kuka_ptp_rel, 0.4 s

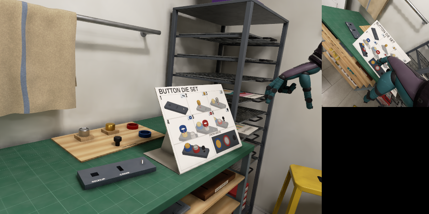R joints 94 46 10 81 36 57 -108, 202 -516 257, 0 0 -100, 100 0 0, 96, tips 15 -12 123, 24 105 124, 6 106 125, -10 39 71, -22 39 63. Torso joints 871. Base. Camera 260 290 369, 43 -88 -22, -89 -45 7

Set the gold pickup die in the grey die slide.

PTP_REL {A1 -1.69, A2 -1.54, A3 0.19, A4 0.45, A5 0.05, A6 -0.25, A7 2.13}
GRIP(76.3)
SET_thumb({thumb_x 0.2, thumb_y 14.8, thumb_z 1.2})
SET_index({index_x -0.2, index_y -16.3, index_z 0.9})
SET_middle({middle_x 0.6, middle_y -13.4, middle_z 0.0})
SET_ring({ring_x -0.2, ring_y 1.0, ring_z -3.7})
SET_little({little_x -0.1, little_y -0.2, little_z -1.1})
